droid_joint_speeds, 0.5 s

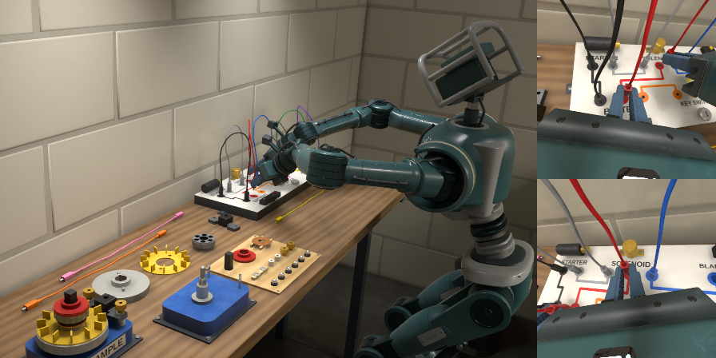R joints 96 2 -101 70 54 -55 69, 650 85 892, 73 21 -65, 26 -96 -2, 11. L joints 106 54 -112 113 52 -47 62, 575 194 896, 74 -19 -65, -26 -96 -2, 11. Torso joints 262. Base. Camera -251 1676 1523, 44 -83 -34, -87 -49 6

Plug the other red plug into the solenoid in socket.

[-0.04, 0.01, -0.04, 0.05, -0.15, 0.02, 0.12, 1.00, -0.05, 0.02, -0.01, 0.02, -0.04, 0.02, 0.02, 1.00, 0.000, 0.000, 0.000, 0.000]
